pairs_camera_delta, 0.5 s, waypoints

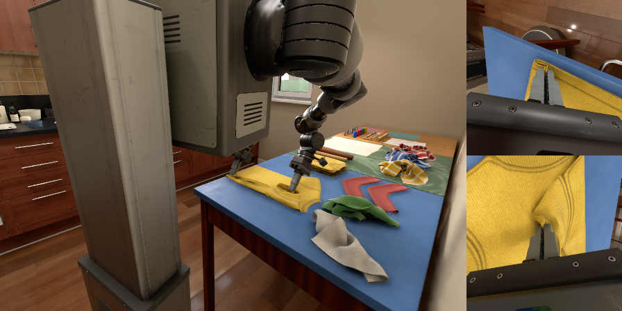R 236 131 871, -40 91 -8, -59 -33 -74, 3. L -1 80 1007, -41 91 -9, 59 34 73, 4. Base. Camera 1266, 2 -94 -33

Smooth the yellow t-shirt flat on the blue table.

R: rotation rx=-0.3 ry=-0.2 rz=+0.4 grip=+17 | L: position x=+0 y=+1 z=+0 grip=+15 | base forward=+0 left=+0 turn_left=+0.0
